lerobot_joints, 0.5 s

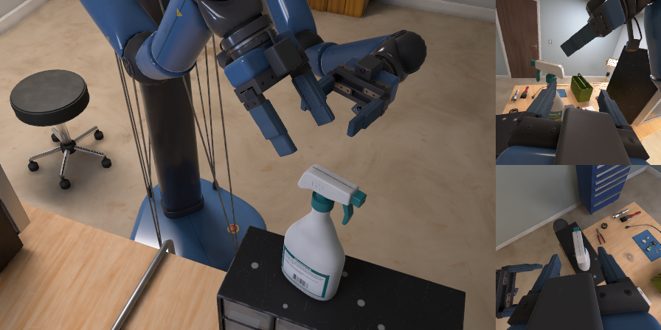R joints -14 62 81 7 -98 -6, 767 -22 1422, 65 28 -71, 40 -92 1, 72. L joints 7 36 89 80 -78 -54, 687 76 1358, 39 -92 -3, -92 -39 0, 80. Torso joints 820. Camera 1166 -284 1842, -63 29 -72, 41 91 1
{"right_j1.pos": -13.6, "right_j2.pos": 62.2, "right_j3.pos": 81.0, "right_j4.pos": 7.0, "right_j5.pos": -98.5, "right_j6.pos": -6.4, "right_grip.pos": 77, "left_j1.pos": 7.2, "left_j2.pos": 36.2, "left_j3.pos": 88.8, "left_j4.pos": 79.6, "left_j5.pos": -78.4, "left_j6.pos": -53.7, "left_grip.pos": 86, "t1.pos": 819.8}

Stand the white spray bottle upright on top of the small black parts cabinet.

{"right_j1.pos": -13.4, "right_j2.pos": 62.6, "right_j3.pos": 82.5, "right_j4.pos": 7.3, "right_j5.pos": -100.7, "right_j6.pos": -6.3, "right_grip.pos": 77, "left_j1.pos": 7.2, "left_j2.pos": 36.2, "left_j3.pos": 88.8, "left_j4.pos": 79.6, "left_j5.pos": -78.4, "left_j6.pos": -53.7, "left_grip.pos": 86, "t1.pos": 819.8}
